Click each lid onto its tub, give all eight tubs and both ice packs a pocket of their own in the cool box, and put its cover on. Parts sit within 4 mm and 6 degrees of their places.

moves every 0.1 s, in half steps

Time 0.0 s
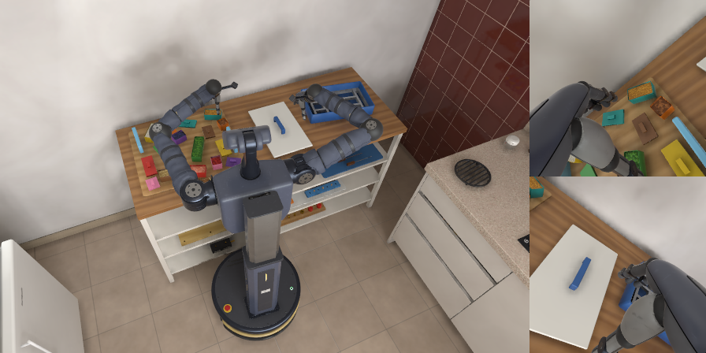C552 R547823606500600500469500595096t515488623i521606624m504606625r487607622l472604602e612775526 L441820611500600500531500405096t515512623i521394624m504394625r487393622l472396602e391790532

hold
hold
Ri501500500r500489501l500498501
Ri502500500m501500500r500458494l502476507
Rm502500500r502437467l506446496
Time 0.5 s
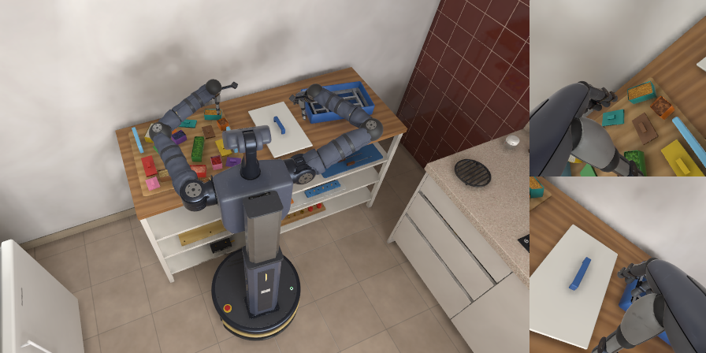C552 R547823606500600500469500595096t515488623i523605624m505606625r487575619l473587608e612775526 L441820611500600500531500405096t515512623i521394624m504394625r487393622l472396602e391790532

Rm502500500r503451448l507440468
Ri501500500r502479458l505464455
Rl501490466
Rl500501485
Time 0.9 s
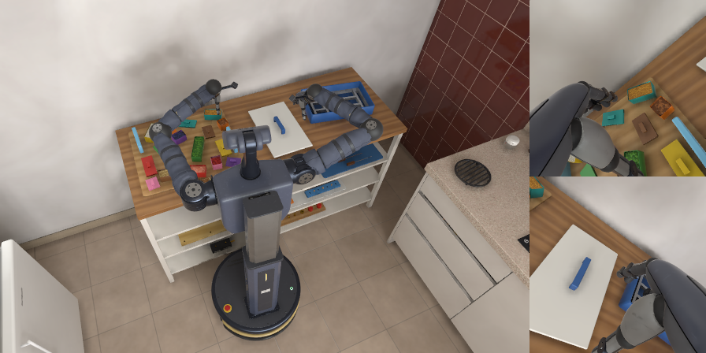C552 R547823606500600500469500595096t515488623i524605624m506606625r490539570l478538564e612775526 L441820611500600500531500405096t515512623i521394624m504394625r487393622l472396602e391790532

Rt500501500i500499500m500499500r500501495
Rt500509501i500488501m500491500l501501497 L496500497
Rt500511501i500485501m500488500 L491500490
Rt500514501i500487500m500488500l500500499 L476500474500498500500
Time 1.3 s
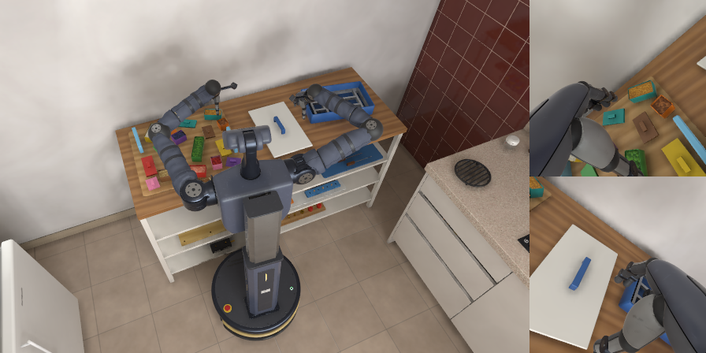C552 R547823606500600500469500595081t515498624i524592625m506596625r490540566l479539560e612775526 L439820610500600500531500405096t515512623i521394624m504394625r487393622l472396602e390790531

Rt500512500i500489500m500488500 L453500454
Rt500512500i500488500m500488500 L432498434500496500500
Rt500513500i500488500m500488500 L417498417500494500500
R498498498t500512500i500488500m500488500 L410498410
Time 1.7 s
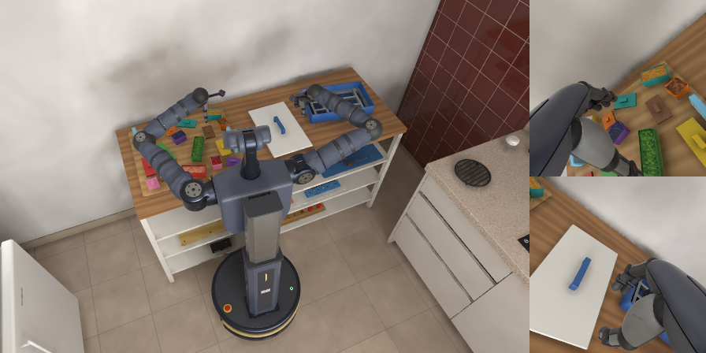C552 R547823606500600500469500595050t515514624i524577625m506581625r490540566l478539560e612776526 L424820594500600501534501406096t515512623i521394624m504394625r487393622l472396602e376791520

Rt500510500i500489500m500488500 L408500407498496500500
Rt500509500i500495500m500489500 L410500408498494500500
Rt500502500i500497500m500495500 L410500408498494500500
Rt500503500m500497500 L408500407498496500500
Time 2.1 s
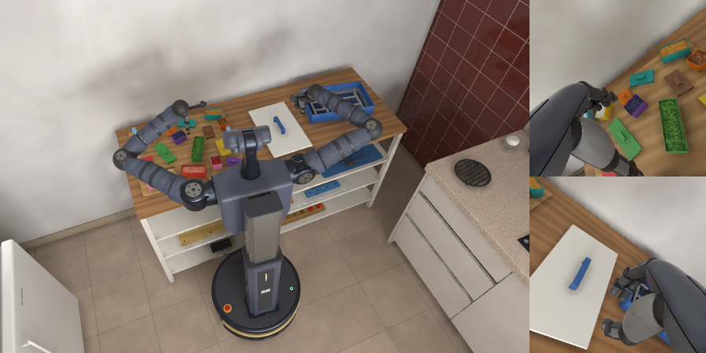C552 R547823606500600500469500595032t515522625i524569625m506569625r490540566l478539560e612776526 L407820577500600501537501407096t515512623i521394624m504394625r487393622l472396602e360794499

Rt500502499i500498499m500498499 L408500407498496500500
Rt501512498i499493499m500493498r500500498l501500498 L410498408500494500500
Rt500504500i500498500m500498500r500500499l501500500 L410498408
Rt501510498i500496499m500496499r500500498l500500499 L410498408498496500500
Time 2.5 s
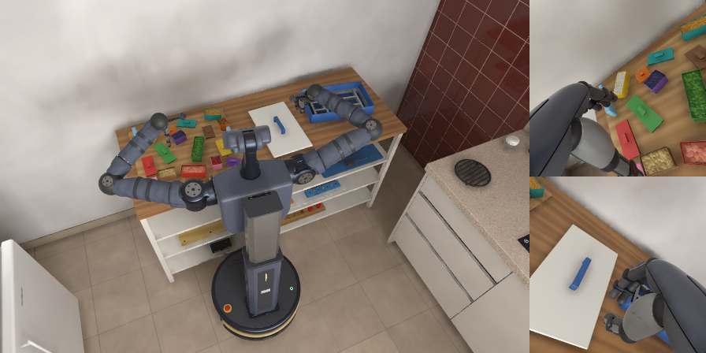C552 R547823606500600500469500595020t516529624i523565625m506565625r490540565l479539559e612776526 L385820554500600501540501409096t515512623i521394624m504394625r487393622l472396602e352798472

Rt499496501i501504501m500504501r500500501l500500501 L410500408498494500500
L413500412498494500500
L419502417498496502500
Ri500501500 L434516434500496502500
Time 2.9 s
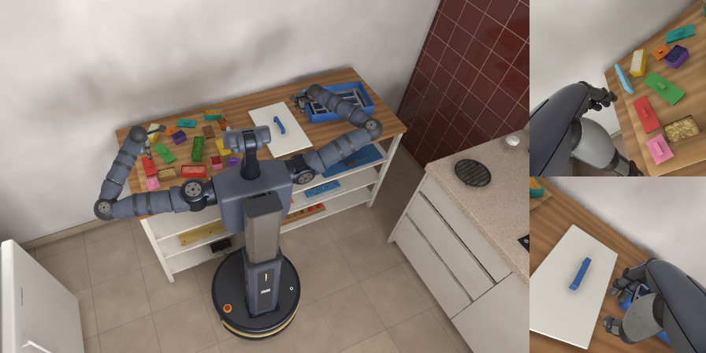C552 R547823606500600500469500595027t515526624i524568626m506568625r490540566l479539559e612776526 L366820535500600500544500410096t515512623i521394624m504394625r487393622l472396602e353803445

Rt500499500 L457538456
L477548478
L491544492
L498530500
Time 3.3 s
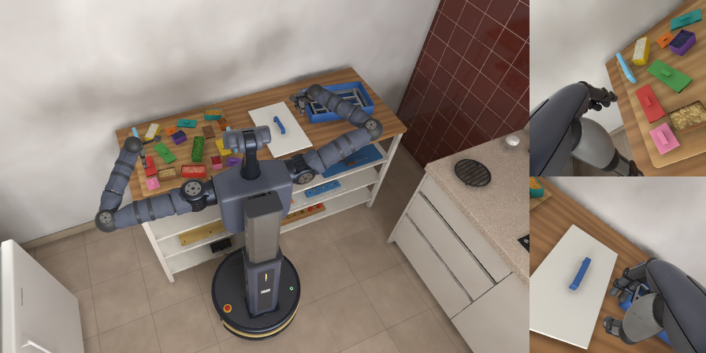C552 R547823606500600500469500595028t515526624i524568625m506569625r490540566l479539559e612776526 L362830531500600500544500410096t515512623i521394624m504394625r487393622l472396602e356804433

hold
L500502500
hold
hold
B500500505
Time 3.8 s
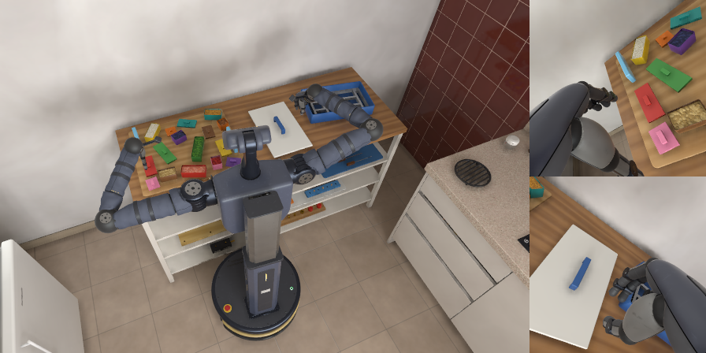C552 R547823606500600500469500595028t515526624i524568625m506569625r490540566l479539559e612775526 L362830531500600500544500410096t515512623i521394624m504394625r487393622l472396602e357804433

B500500517
B500500533
R496500499 L496500497 B500500549
B500500560
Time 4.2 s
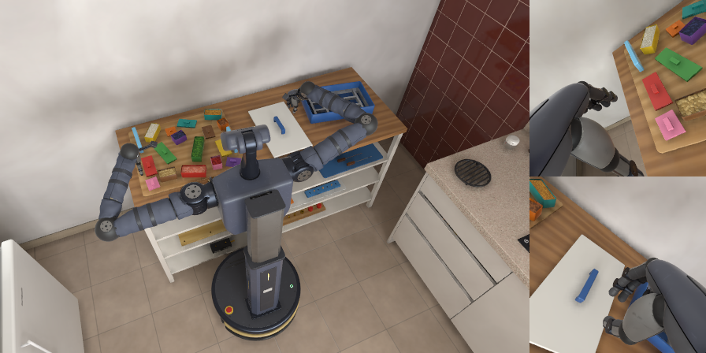C552 R534823610500600500461500592028t515526624i524568625m506569625r490540566l479539559e606775537 L357830519500600500552500415096t515512623i521394624m504394625r487393622l472396602e360804421

R496498499 L496500497 B500500566
B500500568
R500500500 B500500566
L502500498 B500500560
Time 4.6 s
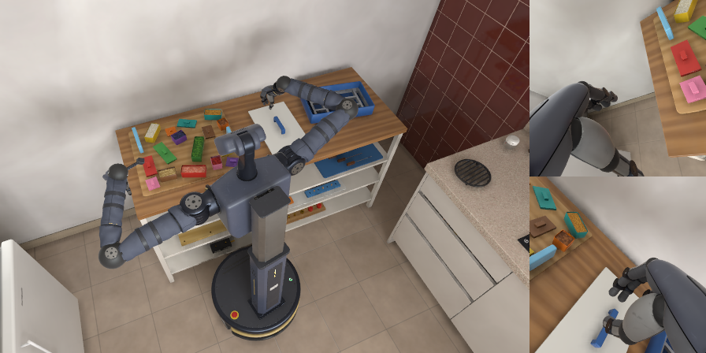C552 R503823616500600500443500582028t515526624i524568625m506569625r490540566l479539559e589775558 L348830490500600500568500427096t515512623i521394624m504394625r487393622l472396602e371804395

B500500549
L502500500 B500500535
R504500501 B500500518
L501498504
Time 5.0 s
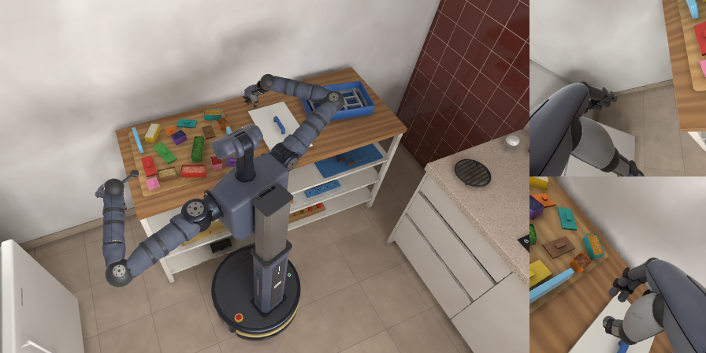C552 R486822616500600500434500575028t515526624i524568625m506569625r490540566l479539559e577775568 L346830473500600500576500435096t515512623i521394624m504394625r487393622l472396602e380804381

L501498506
hold
R500500500
hold
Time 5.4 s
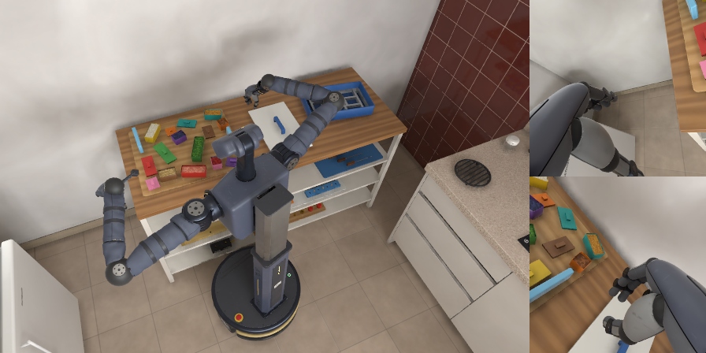C552 R487823616500600500434500576028t515526624i524568625m506569625r490540566l479539559e578775568 L346830475500600500576500435096t515512623i521394624m504394625r487393622l472396602e379804382

L500500498
hold
hold
hold
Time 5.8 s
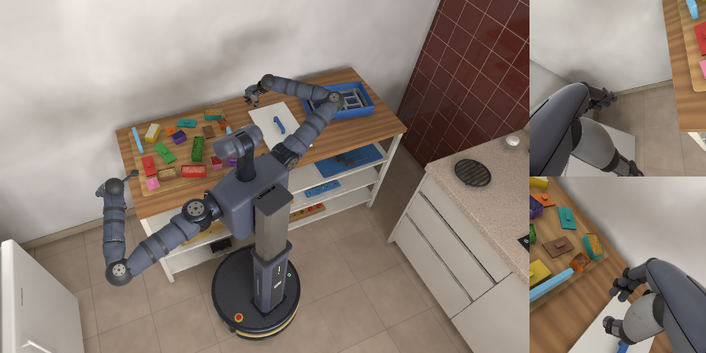C552 R487823616500600500434500576028t515526624i524568625m506569625r490540566l479539559e578775568 L346830475500600500576500435096t515512623i521394624m504394625r487393622l472396602e379804382

hold
R509500497500502500500
R519500495500504500500
R532500491500508500500
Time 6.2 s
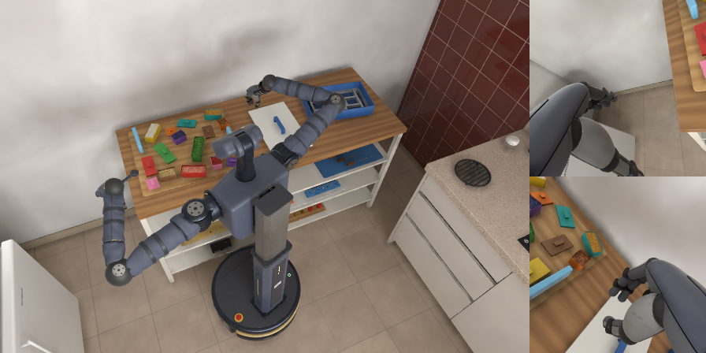C552 R488823616500600500436500577028t515526624i524568625m506569625r490540566l479539559e580778568 L346830474500600500576500435096t515512623i521394624m504394625r487393622l472396602e380804382

R542500489500512500500e532562493
R547500488500512500500e532564489
R545510487500512500500e529522472
R545524487500512498500e530476452
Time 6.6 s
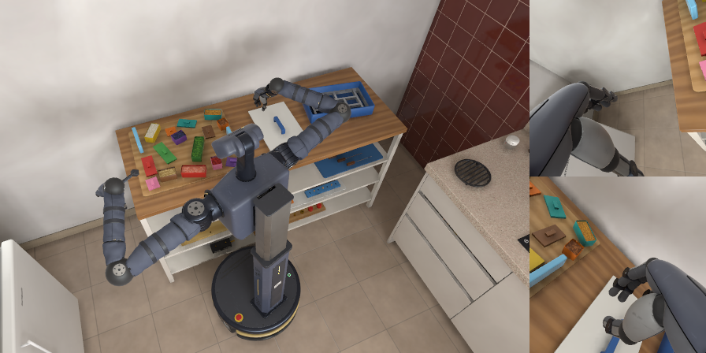C552 R499824613499600500444500583028t515526624i524568625m506569625r490540566l479539559e587788564 L346830475500600500576500435096t515512623i521394624m504394625r487393622l472396602e380804382

R539532488500510498500e524468453
R522534492
R508526499
R502512502
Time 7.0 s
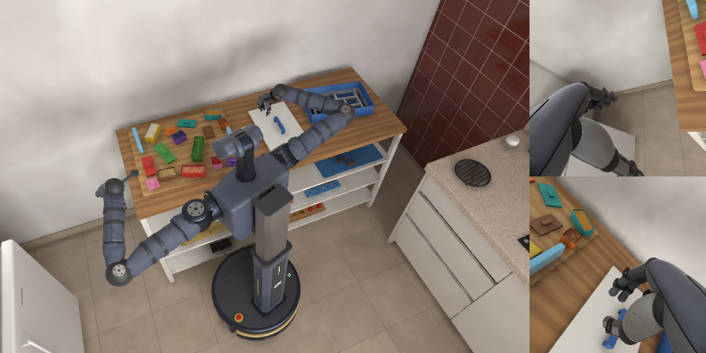C552 R503830612500600500446500584028t515526624i524568625m506569625r490540566l479539559e590783557 L346830474500600500576500435096t515512623i521394624m504394625r487393622l472396602e380804382

hold
hold
hold
R500500500
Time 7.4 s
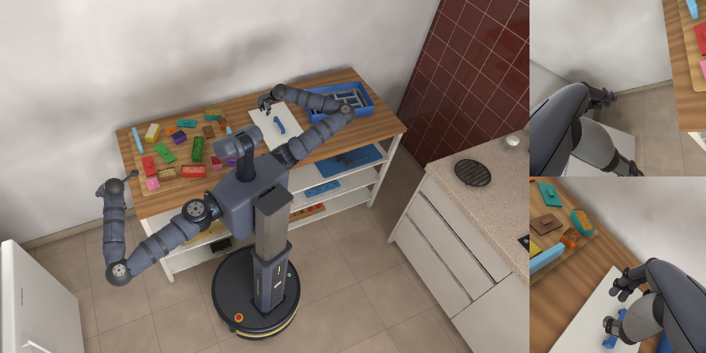C552 R503830611500600500446500584028t515526624i524568625m506569625r490540566l479539559e590783557 L346830474500600500576500435096t515512623i521394624m504394625r487393622l472396602e379804382

R500502502500502500500
hold
R504500501
R506500499e507510497
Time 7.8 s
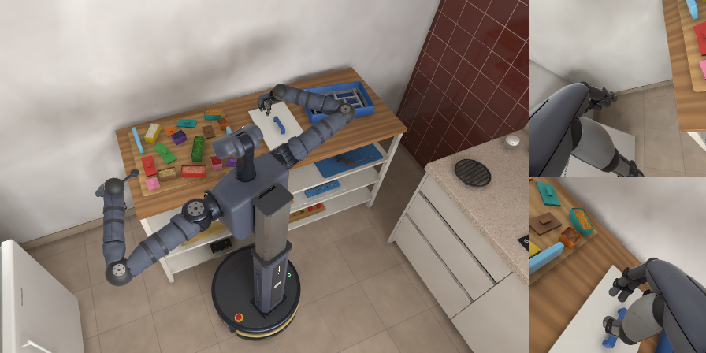C552 R504831612500600500447500585028t515526624i524568625m506569625r490540566l479539559e590783557 L346830475500600500576500435096t515512623i521394624m504394625r487393622l472396602e379804382

R508500499500502502500e506520499
R510500502500504502500e509520497
R512502502500504502500e509524497
R510504502498504502500e508528499
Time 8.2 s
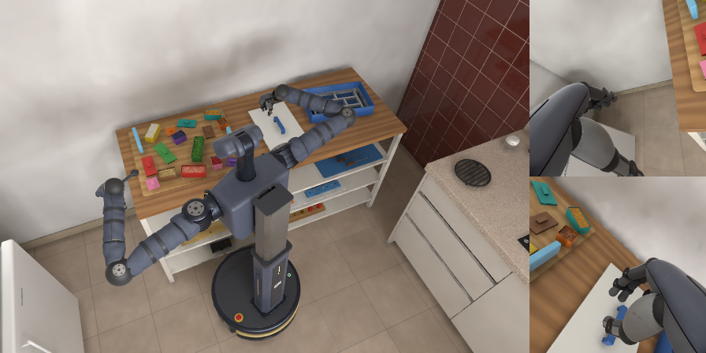C552 R506831612498600500449500586028t515526624i524568625m506569625r490540566l479539559e592787557 L346830474500600500576500435096t515512623i521394624m504394625r487393622l472396602e380804382

R508504501e508530501
R506504501498502502500e506532503
R504502501e505536505
R502502498e501536508
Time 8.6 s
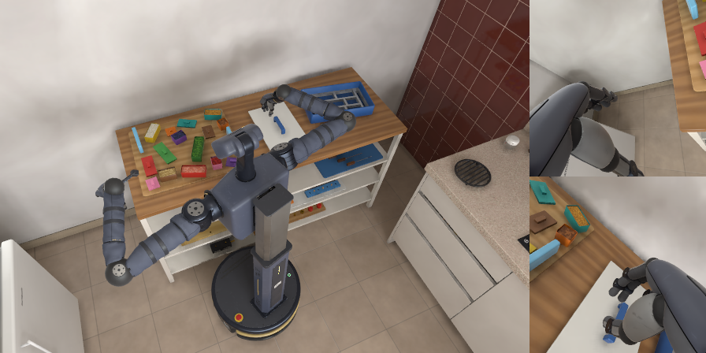C552 R507831612497600498450500587028t515526624i524568625m506569625r490540566l479539559e593794557 L346830474500600500576500435096t515512623i521394624m504394625r487393622l472396602e380804382

R496502497e500534510
R494502499500498500500e496528511
R492500499e494524513
R492498499500498498500e491522517
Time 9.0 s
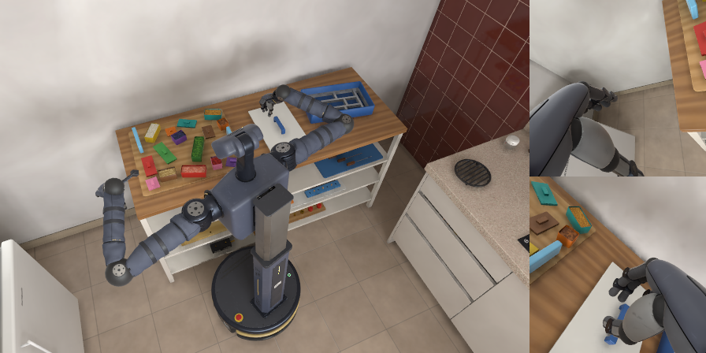C552 R506832612497600498449500586028t515526624i524568625m506569625r490540566l479539559e592801560 L346830474500600500576500435096t515512623i521394624m504394625r487393622l472396602e380804382

R490496498500496498500e491518517
R492496501502496498500e494514513
R492496501502498498500e493512515
R494496499500498498500e494508511
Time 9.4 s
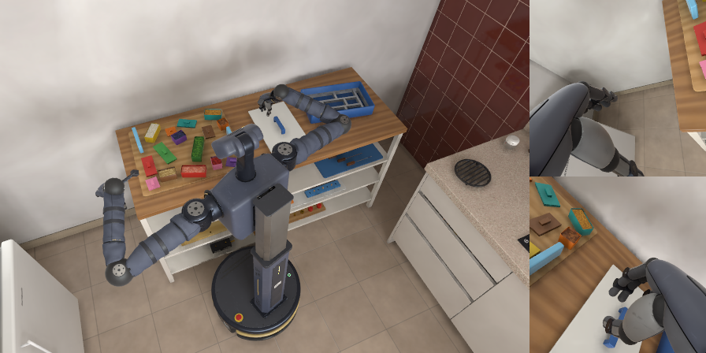C552 R504831612499600499447500585028t515526624i524568625m506569625r490540566l479539559e590804563 L346830474500600500576500435096t515512623i521394624m504394625r487393622l472396602e380804382

R494496499500498498500e496504510
Re497502508
R498498500
hold
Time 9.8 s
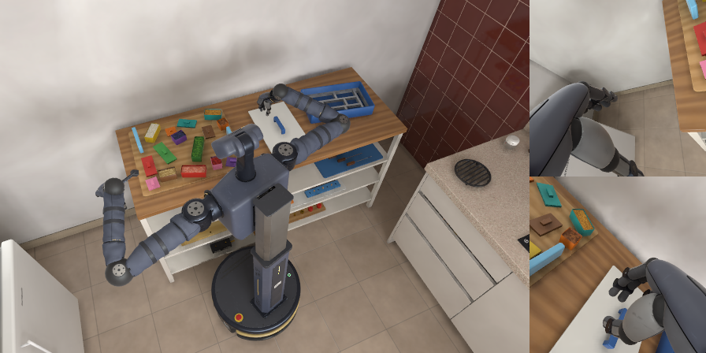C552 R503830612500600500447500585028t515526624i524568625m506569625r490540566l479539559e589805564 L346830474500600500576500435096t515512623i521394624m504394625r487393622l472396602e380804382

hold
hold
R494506497500502498500
R483516493502508498500
R454536482500518500500
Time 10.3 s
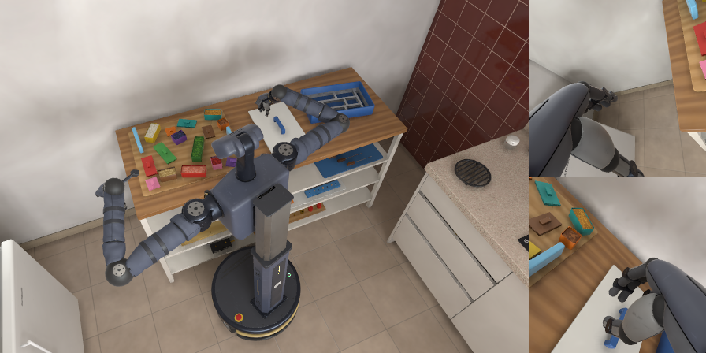C552 R501832611500600500449500586028t515526624i524568625m506569625r490540566l479539559e588805565 L346830474500600500576500435096t515512623i521394624m504394625r487393622l472396602e380804382

R424556469500528500500
R397576448500538500500
R382586429500544500500e366508609
R385588410500546500500e330514605
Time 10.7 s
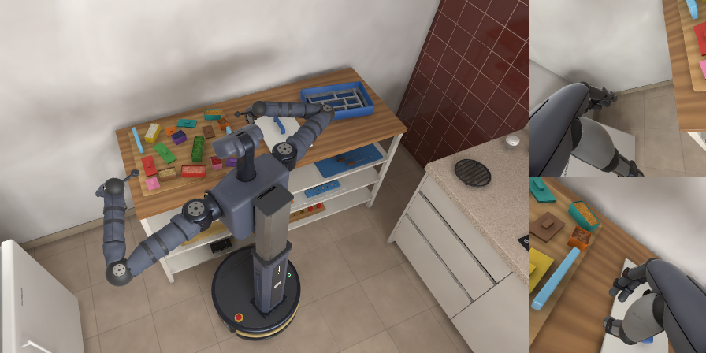C552 R481847600501600500473501596028t515526624i524568625m506569625r490540566l479539559e569805583 L346830474500600500576500435096t515512623i521394624m504394625r487393622l472396602e380804382

R398584396500546500500
R418578395500542500500e312532555
R439570404500536500500e335510531
R464556435500524500500e383494511
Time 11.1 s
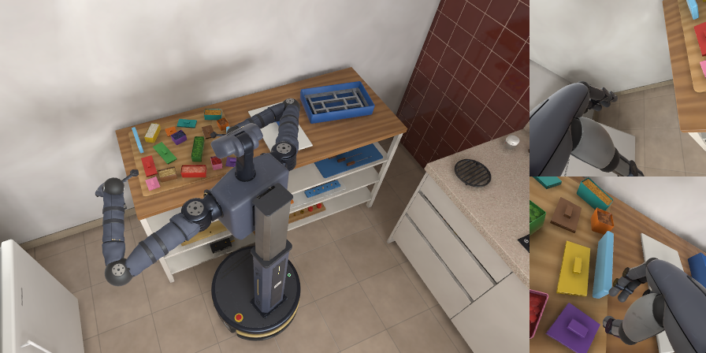C552 R464863581501600500500500600028t515526624i524568626m506569625r490540566l479539559e530810596 L346830475500600500576500435096t515512623i521394624m504394625r487393622l472396602e380804382

R483538467500514500500e437490503
R496520489e476492500
R500506498
hold
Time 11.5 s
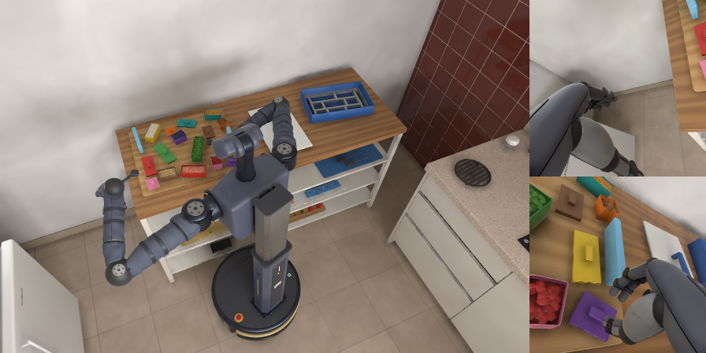C552 R461870574501600500510500600028t515526624i524568626m506569625r490540566l479539559e521808596 L346830474500600500576500435096t515512623i521394624m504394625r487393622l472396602e380804382

hold
R500522498t500497500i500503500m500502500e494500499
R503544496e490500500
R502554498i500502500e490508500
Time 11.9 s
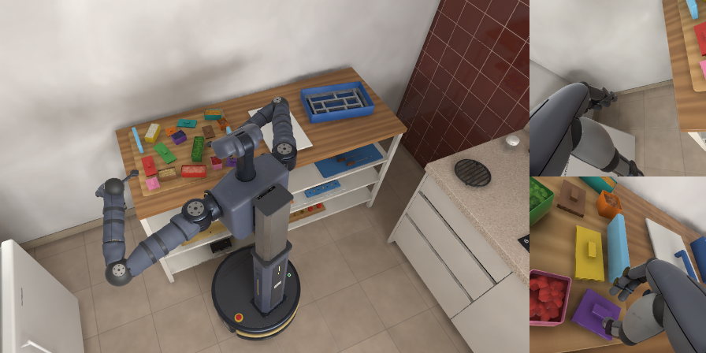C552 R461875574501600500510500600032t515523624i524570626m506570625r490540566l479539559e520808596 L346830474500600500576500435096t515512623i521394624m504394625r487393622l472396602e380804382

R502554500
R500542498
R500526498
R500510500
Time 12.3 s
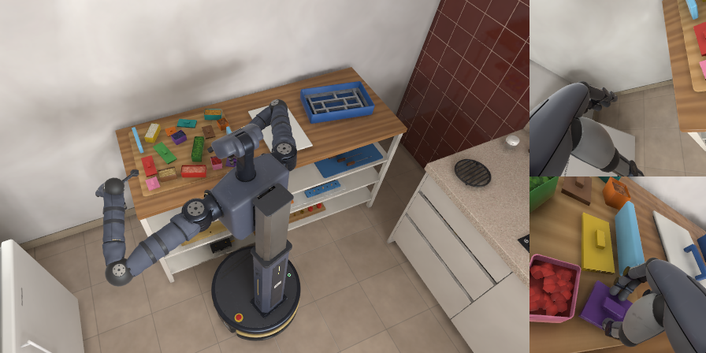C552 R461883574501600500509500600033t514523624i524571625m506570625r490540566l479539559e519812596 L346830474500600500576500435096t515512623i521394624m504394625r487393622l472396602e379804382

R502510500
R502510500500500500500
hold
Rt501500501
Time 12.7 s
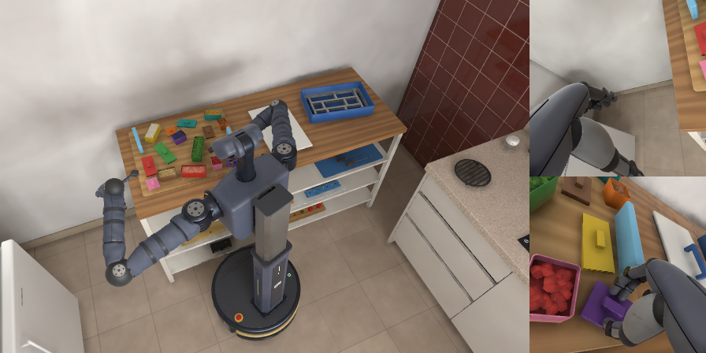C552 R461883574500600500510500600033t514523624i524571625m506571625r490540566l479539559e519812596 L346830474500600500576500435096t515512623i521394624m504394625r487393622l472396602e380804382

Rt501503500i500496500m500496500
R500508500t501511500i500488500m500488500
R500504502t500512500i500487500m500488500
Rt500512500m500495500
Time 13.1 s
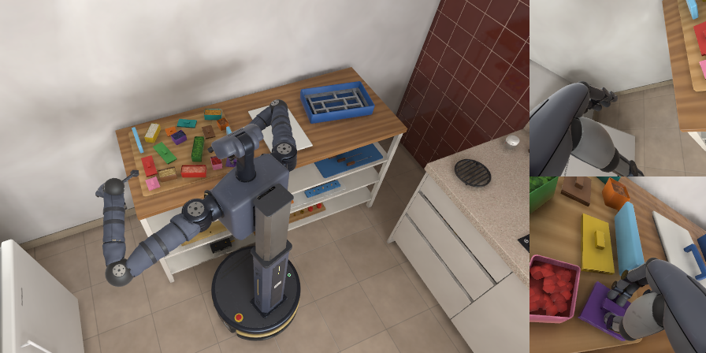C552 R461883574500600501510499600016t515530625i524563626m506561626r490540566l479539559e519812596 L346830474500600500576500435096t515512623i521394624m504394625r487393622l472396602e380804382

R502502500t500504500i499494499m500499500
R502490500t501509497i499495498m500494497r500500499l500500499
R502470500t502519492i498490496m499488494r500500497l500500497
R498434502t503527488i498487495m499485493l501500497e504458503
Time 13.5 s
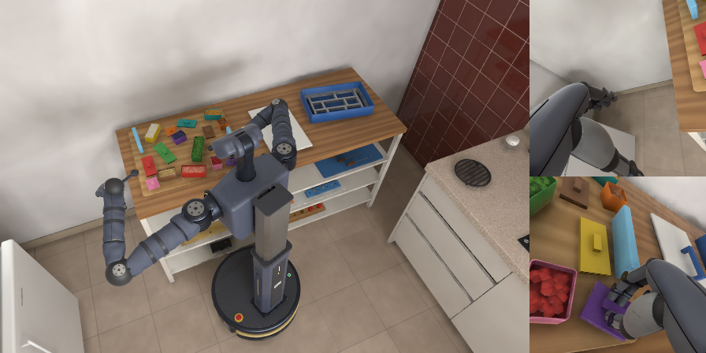C552 R461878574500600500510500600011t515533624i524559625m506559625r490540564l478539557e519811596 L346830475500600500576500435096t515512623i521394624m504394625r487393622l472396602e380804382

R493412503500498500500t503527488r500500497e500422500
R476426512500494500500t503527488i497486494m500485493r500500497l501501498e498430500
R451454524500486500500l501501498e487460496
R424482540500478498500i497486495r500500497l500500498e476482498
